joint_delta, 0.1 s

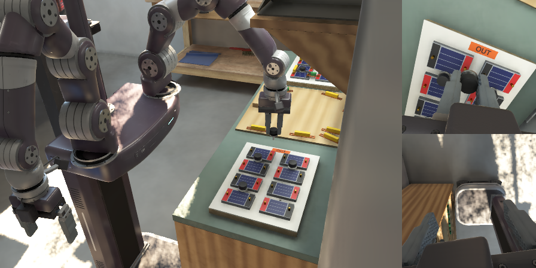R joints 80 -5 29 129 0 29 -1, 101 -422 158, 0 1 -100, -99 -17 0, 94. L joints 0 20 30 92 -1 38 101, 456 188 124, 1 1 -100, 98 18 1, 24. Torso joints 730. Base. Camera 680 -792 782, -37 75 -56, 91 40 -7

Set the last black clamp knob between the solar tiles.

R500501500499500501499500 L415555475436505534712488 B500500500
